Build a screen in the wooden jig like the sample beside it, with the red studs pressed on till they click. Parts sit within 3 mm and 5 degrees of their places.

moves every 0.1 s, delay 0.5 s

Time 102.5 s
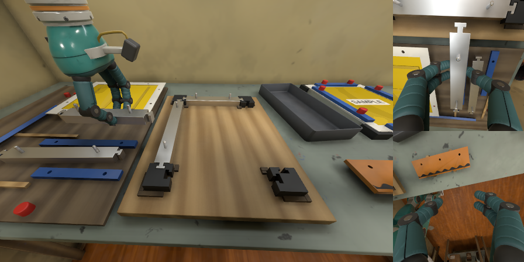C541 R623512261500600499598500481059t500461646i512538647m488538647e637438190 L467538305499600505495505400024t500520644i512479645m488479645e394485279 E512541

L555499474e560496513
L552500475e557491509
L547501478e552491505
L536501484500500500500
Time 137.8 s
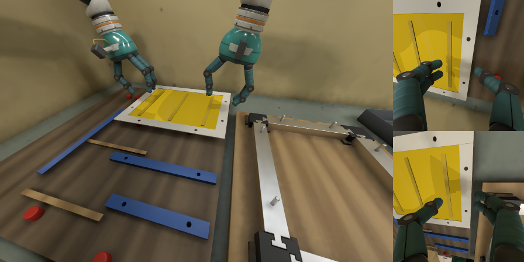C541 R525543334481598505595519476059t500461646i512538647m488538647e580464274 L461544350524597494406525524060t500539645i512462646m488462646e408479290 E512541

R498506500 L502506500
R497503501 L503503499
R496501502 L504501499
R495500501 L505500499
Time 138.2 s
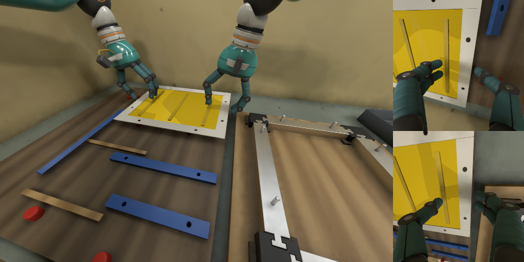C541 R525550334481598505595519476059t500461646i512538647m488538647e579468275 L461549350524597494406525524060t500539645i512462646m488462646e409482290 E512541

R496499501 L504500499
L502500499
R498500500
hold
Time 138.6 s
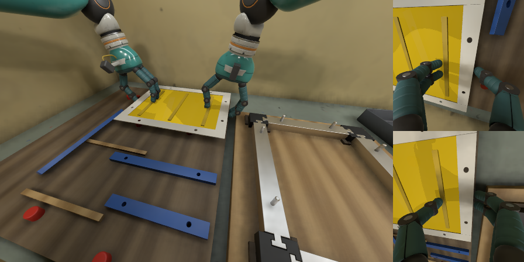C541 R524552334482598505595519476059t500461646i512538647m488538647e578470275 L462552349524597494406525524060t500539645i512462646m488462646e410483290 E512541

hold
R500500501 L501500500
R499500501 L502500500t500498500
R497500501i500499500 L503500499
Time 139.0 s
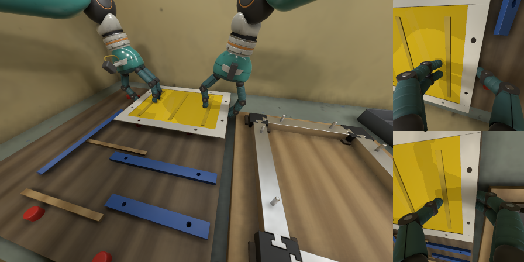C541 R523552334482598505595519476060t500461646i512538647m488538647e576471275 L463552349524597494406525524061t500540645i512462646m488462646e410483290 E512541

R497499501 L504499499t500497500
R497498500i500498500m500498500 L504499499t500497500
R497497500i500497500m500497500 L504497499t500496500
R497495501t500501500i500498500m500498500 L504495499t500495500
R497492501t500505500i500496500m500496500 L503492500t500494500
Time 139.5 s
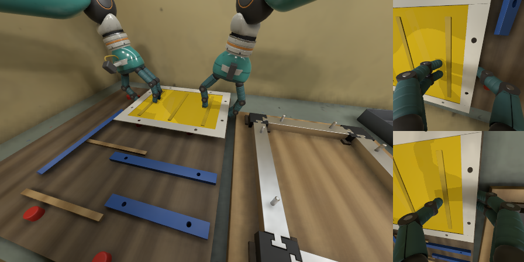C541 R522552335482598505595519476061t500461646i512539647m488539647e576471275 L463552349524597494406525524062t500540645i512462646m488462646e410483290 E512541

R497490500t500508499i500493499m500493499 L504490500t500493500
R497490500t500510498i500490499m500490499 L504489499t500492500
R497490500t500508499i500491499m500491499 L504490499t500491500
R496493500t500504499i500493499m500493499 L504492499t500490500
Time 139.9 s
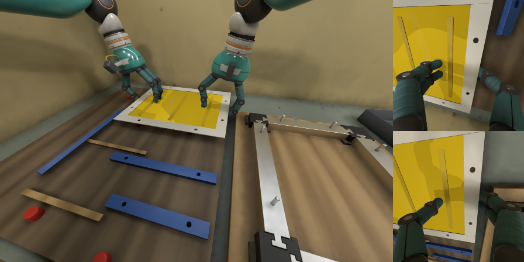C541 R522552335482598505595519476062t500461645i512541647m488541647e575471275 L464551349524597494406525524063t500542645i512462646m488462646e411483290 E512541

R496495501t500500501i500494500m500494500 L504494500t500489499
Rt500498501i500495500m500495500 L504496500t500488499
R496499500t500497501i500496500m500496500 Lt500488499
Rt500496501 Lt500488499
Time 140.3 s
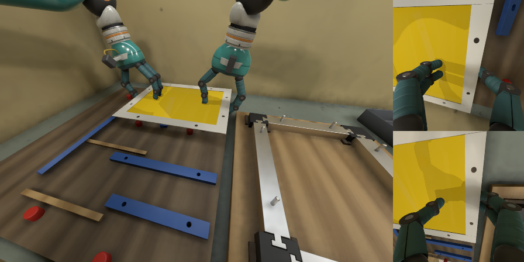C541 R521548335481598505595519476059t500465645i512542647m488542647e576468275 L465548349524597494406525524064t500543646i512462646m488462646e410482290 E512541

Ri500496500m500496500 Lt500487499
L505498499t500494499i500502500m500502500
R498497499t500500499i500493500m500493500 L505496497500499499500t500493499i500505500m500506500
R500494498500499500500t500504499i500490499m500490499 L507493495t500491499i500507500m500507500
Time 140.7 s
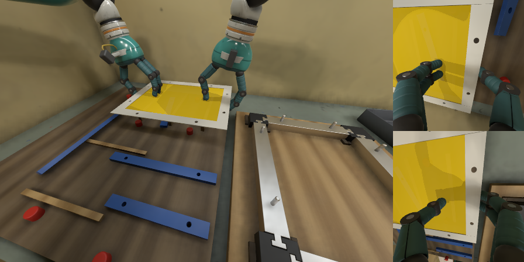C541 R521546335481598505595520476058t500468645i512542647m488542647e576467275 L464546349524597494406524524064t500543646i512462646m488462646e410481291 E512541

R507490496500496500500t500507499i500487499m500487499 L512488489500497500500t500490499
R514487494500493500500t500508499 L518486481500494500500t500492499i500503500m500503500
R522485493500490500500t500506499 L525484472500490500500t500494499i500499500m500501500
R528485492500487499500t500503499i500490499m500490499 L531485466500487500500t500495500m500499500
R531488493500484499500t500500501i500493499m500493499 L535487463500485500500t500495500i500497500m500497500
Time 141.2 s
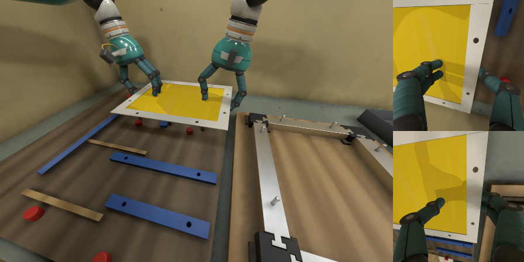C541 R521546335481598505595519476062t500465645i512545647m488545647e576467275 L465545348524597494406525523062t500542646i512464646m488464646e409481290 E512541

R532492494499483499500t500498501i500494500m500494500 L538490462500484500500t500495500i500497500
R532498496499482500500t500497501i500496500m500496500 L540494462500483500500t500492499i500499500m500499500
R532500497500482500500t500496501 L541497463500482499500t500488499i500503500m500502500
R530501497500482499500i500497500m500497500 L541499464500482499500t500483498i500507499m500506499e518504508
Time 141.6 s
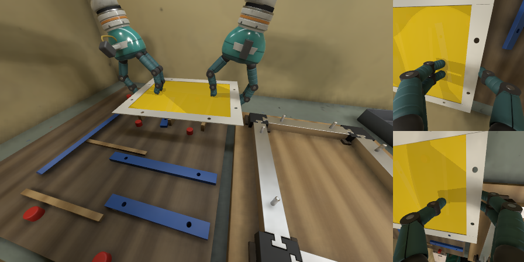C541 R528541333480598503597520485057t500468644i512543647m488543647e584464274 L471540341524597496404525515059t500544646i512468646m488467646e406479289 E512541

R527500498500482499500 L541498464500482499500t500481498i500508499m500508499
R525500498500482499500 L540498465500482500500t500484498i500505499m500506499
R522500497500481499500t500501500i500492500m500492500 L540499465500482500500t500489499i500501500m500501500
R519500496500481499500t500505499i500489499m500489499 L540499465500482500500t500493500i500498501m500498501
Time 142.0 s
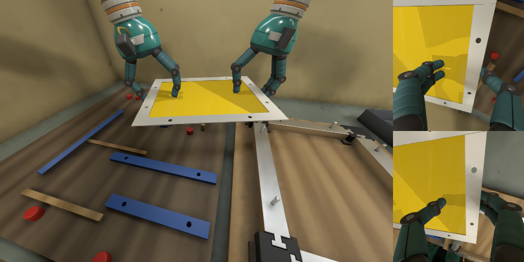C541 R542537331480598499598520508057t500468645i512542647m488542647e593463270 L485537326524597502403524492064t500546646i512465646m488465646e406479289 E512541

R518501494500482500500t500509498i500486498m500486498 L540499465500482500500t500495500i500496501m500496501
R516501492500482500500m500486499 L540499465500482500500t500496500i500496501
R514500492500481499500t500507499i500488499m500488499 L540498466500482500500t500496500i500496501m500496501
R512501490500481499500t500502500i500491500m500491500 L540498465500482500500i500497500m500496500
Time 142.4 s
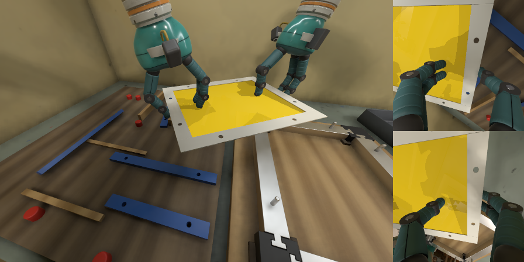C541 R556538330481598494592520532063t500465645i512545647m488545647e598464268 L501537310523597508409524467055t500542645i512470645m488470645e414481292 E512541

R511501487500482499500t500499501i500494500m500494500 L539498465500482500500t500491499i500500499m500499500
R509502484500482499500t500498501i500495500m500495500 L539498465500482500500t500486499i500504500m500503500
R508501482501482499500t500497501i500496500m500496500 L538497465500482500500t500481498i500508499m500508499
R506501480501482499500t500496501i500496500m500496500 L537497464500482500500t500478497i500509499m500510499e556496489
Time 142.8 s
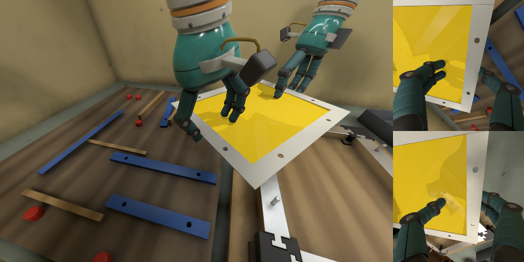C541 R564537328482598489581521555057t500468644i512542646m488542646e601464266 L517537295520597514420524445060t500544646i512467646m488468646e431486296 E512541

R503502478500482499500t500495501i500496500m500496500 L536499464501482500500t500481497i500506499m500507499e554486488
R502503476500483499500 L534501466501483500500t500487498i500501500m500502500e551480486
R502504475500485499500t500499500i500493499m500493499 L531503469500484500500t500491499i500498500m500498500e545487482
R501508476500487500500t500504500i500489499m500489499 L527505474499486500500t500494500i500496501m500496501e536494482
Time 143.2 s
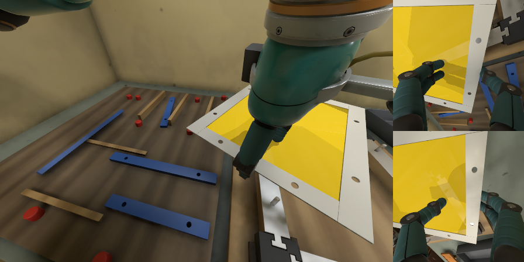C541 R570537323486598484563521575056t500468644i512542647m488542647e604464264 L533537280516597518437523426064t500546646i512466646m488465646e454491294 E512541

R500510479500489500500t500508499i500486499m500486499 L521507479499489500500t500495500i500495501m500495501e529492485
R500508484501492499500t500510499i500485499m500485499 L515508486500492500500t500496500i500495501e520493488
R499509488501494499500t500509499i500486499m500486499 L511508491500494499500t500496500i500496501m500496501e513499490
R500509491t500506499i500490499m500490499 L507506496500496499500
